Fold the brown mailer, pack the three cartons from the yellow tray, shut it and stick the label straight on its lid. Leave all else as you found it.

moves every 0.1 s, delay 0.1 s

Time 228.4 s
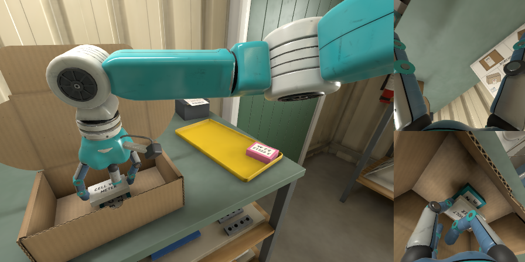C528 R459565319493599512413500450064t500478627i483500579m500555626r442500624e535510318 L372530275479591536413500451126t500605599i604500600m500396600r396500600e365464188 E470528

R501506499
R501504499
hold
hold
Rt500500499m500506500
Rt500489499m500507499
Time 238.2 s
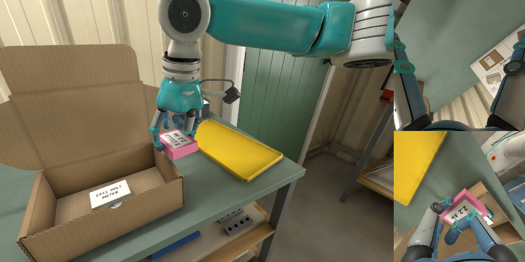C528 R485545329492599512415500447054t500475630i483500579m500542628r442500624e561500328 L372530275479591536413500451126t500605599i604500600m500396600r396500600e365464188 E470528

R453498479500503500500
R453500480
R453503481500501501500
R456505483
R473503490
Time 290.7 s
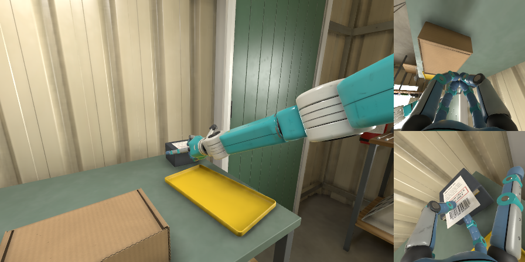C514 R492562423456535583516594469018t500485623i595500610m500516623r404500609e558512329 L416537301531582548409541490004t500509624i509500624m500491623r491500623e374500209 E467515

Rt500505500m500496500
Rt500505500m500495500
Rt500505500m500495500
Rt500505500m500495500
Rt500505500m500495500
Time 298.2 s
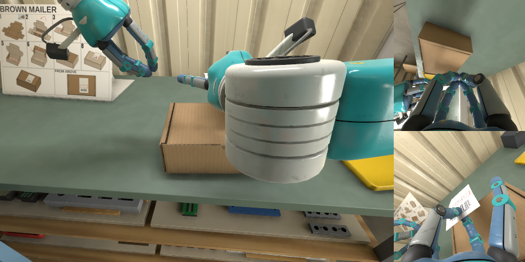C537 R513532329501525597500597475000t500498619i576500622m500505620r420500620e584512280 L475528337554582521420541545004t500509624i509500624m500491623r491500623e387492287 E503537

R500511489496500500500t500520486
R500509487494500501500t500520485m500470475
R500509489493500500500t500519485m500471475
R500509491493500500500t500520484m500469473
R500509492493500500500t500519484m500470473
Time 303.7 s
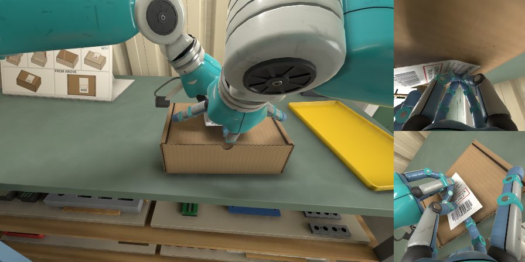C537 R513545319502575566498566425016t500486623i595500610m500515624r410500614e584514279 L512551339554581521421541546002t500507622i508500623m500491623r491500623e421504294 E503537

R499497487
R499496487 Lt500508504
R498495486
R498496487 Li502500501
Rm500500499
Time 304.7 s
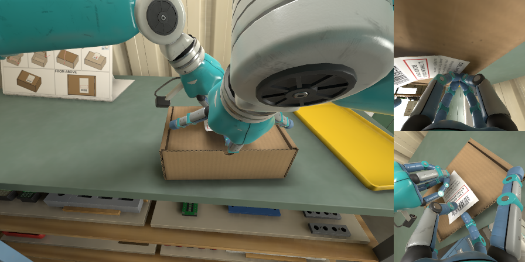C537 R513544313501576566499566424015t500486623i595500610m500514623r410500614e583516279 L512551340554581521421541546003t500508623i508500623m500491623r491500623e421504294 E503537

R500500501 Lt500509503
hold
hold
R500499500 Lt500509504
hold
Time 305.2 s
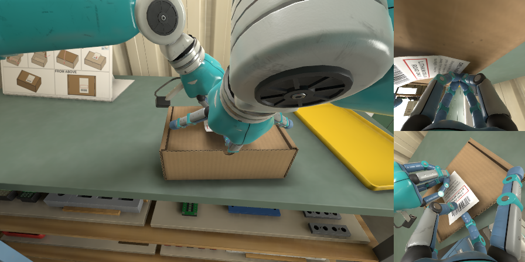C537 R513544313501576566499566424015t500486623i595500610m500514624r410500614e583516279 L512551339555581521421541546003t500508623i508500623m500491623r491500623e421504294 E503537

R503496500
R514483497
R527471496
R538474504 Lt500510504
R544486515 Li502500501
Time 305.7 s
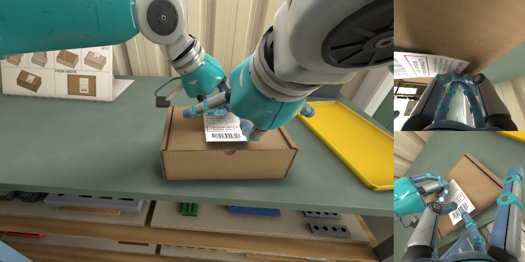C537 R523536313501575566499566425015t500486623i595500610m500514623r410500614e593511279 L512551340555581521421541546003t500508623i508500623m500491623r491500623e421504294 E503537

R547493521
R548495522e545487481
R548495522e542487478
R548495522
R548495522
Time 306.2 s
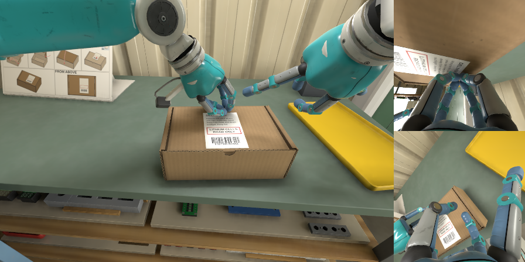C537 R548533325501575566499566425015t500486623i595500610m500514623r410500614e616503269 L512551339555581521421541546003t500508623i508500623m500491623r491500623e421504294 E503537

R544496521
R528497513 Li503500501
hold
hold
R499499500
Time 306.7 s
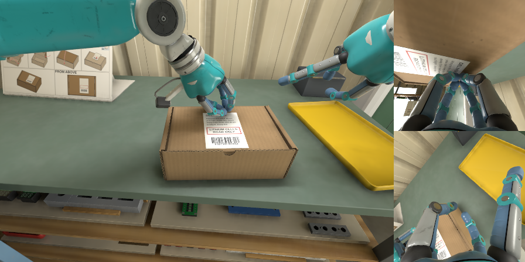C537 R561532330501575566499566425015t500486623i595500610m500514623r410500614e625498263 L512551339555581521421541546003t500508623i508500623m500491623r491500623e421504294 E503537

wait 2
L498496500
L498488498
L499486491i500500501
L499490482t500498500i498500500
L499498478t500493497i498500499
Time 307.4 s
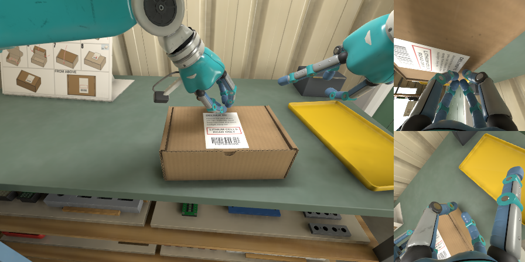C537 R560532330501575566499566425015t500486623i595500610m500514623r410500614e625498263 L512547337554582521421541546012t500517627i511500624m500491623r491500623e418503294 E503537

L499504480t500492497e493503498
L500510488
L500513495
L500510498
L500503498
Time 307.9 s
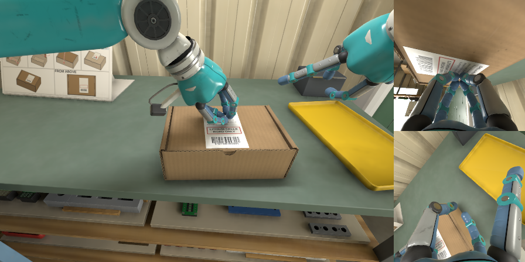C537 R560532330501575566499566425015t500486623i595500610m500514623r410500614e625498263 L511551331554581521421541546002t500507623i509500623m500491623r491500623e417505293 E503537

L500495498
L500488497
L500485493
L499490487
L500497483
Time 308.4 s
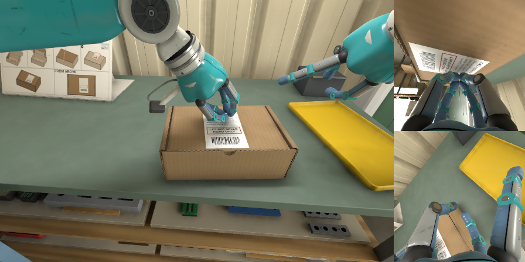C537 R560532330501575566499566425015t500486623i595500610m500514623r410500614e625498263 L511547328554582521421541546004t500509624i509500623m500491623r491500623e415504293 E503537

L500504484
L500511490
L499514496
L500509499
L500502499
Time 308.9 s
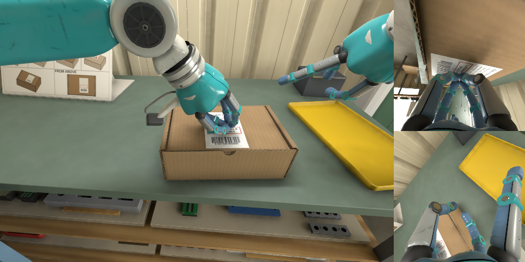C537 R560532330501575566499566425015t500486623i595500610m500514623r410500614e625498263 L511551324554582521421541546002t500507623i509500623m500491623r491500623e415507292 E503537

L500494499
L500487498
L500485492i499500500
L499490485
L499497482
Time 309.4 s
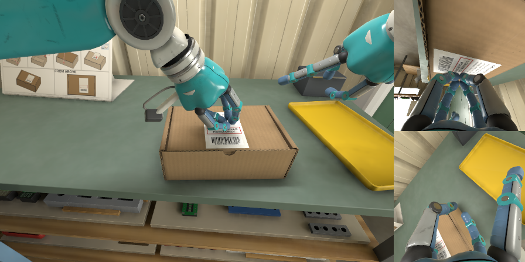C537 R560532330501575566499566425015t500486623i595500610m500514623r410500614e625498263 L511547321554582521421541546004t500509624i509500623m500491623r491500623e414505292 E503537

L500504483
L500511489
L500514495
L500510499
hold
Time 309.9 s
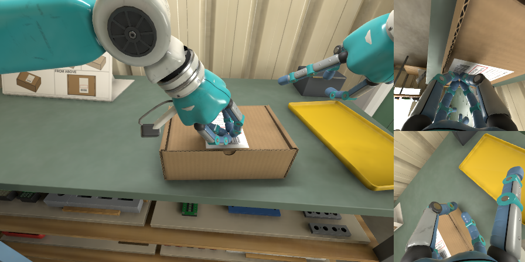C537 R560532330501575566499566425015t500486623i595500610m500514623r410500614e625498263 L511552316554582521421541546002t500507623i509500623m500491623r491500623e413509290 E503537

L500502499
hold
hold
Rt500491501m500508500 L496480500t500511501i509500500m500492500r492500500
Rt500483501m500517500 L489461503t500519499i520500499m500484500r484500500
Rt500477500m500524500 L474459509t500523499i525500499m500476500r476500500
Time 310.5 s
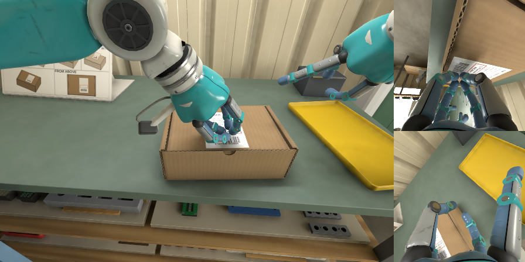C537 R560532330501575566499566425029t500478624i595500610m500521623r410500614e624498263 L509544317554582521421541546018t500517623i515500623m500485623r485500623e411505292 E503537

L459471512t500523499i525500500m500475500r475500500
Rt500490499 L452478514499500500500t500515501
L450481515
L451483516
L451483516t500501500i501500500
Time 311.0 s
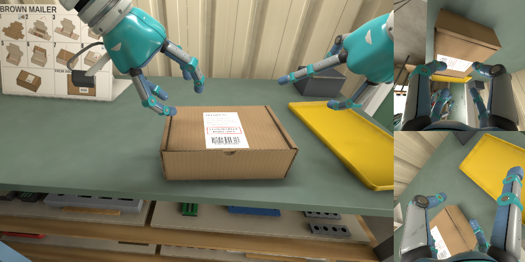C537 R560532330501575566499566425065t500460623i595500610m500539624r410500614e624498263 L485532324554582520421541545064t500539623i539500623m500461623r461500623e390495287 E503537

L450482515
L453483514
L472489509
L490496503
hold
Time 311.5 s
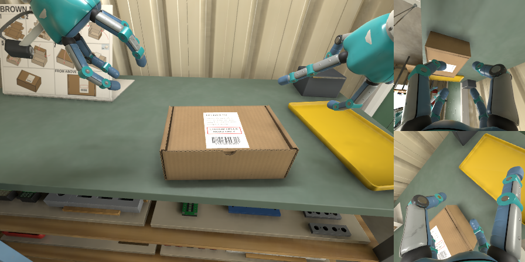C537 R560532330501575566499566425066t500460623i595500610m500539624r410500614e625498263 L466526330554582520421541546065t500540623i540500623m500461623r460500623e378488281 E503537

hold
hold
hold
hold
R500498499
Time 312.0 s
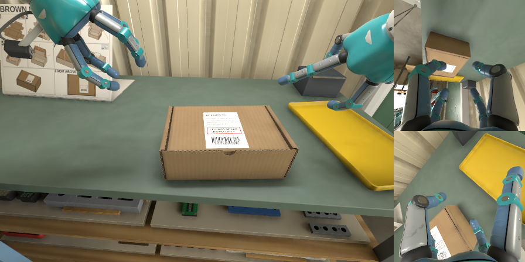C537 R560532330501575566499566425066t500460623i595500610m500539624r410500614e624498263 L466526330554582520421541546065t500540623i540500623m500461623r460500623e378488281 E503537

hold
hold
hold
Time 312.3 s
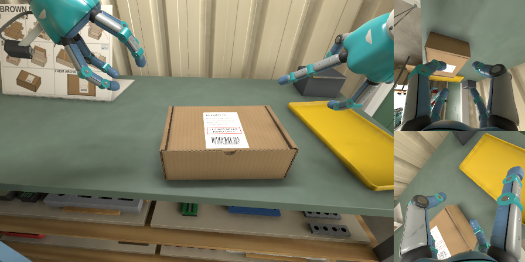C537 R560532330501575566499566425066t500460623i595500610m500539624r410500614e625498263 L466526330554582520421541546065t500540623i540500623m500461623r460500623e378488281 E503537

R500499499
done
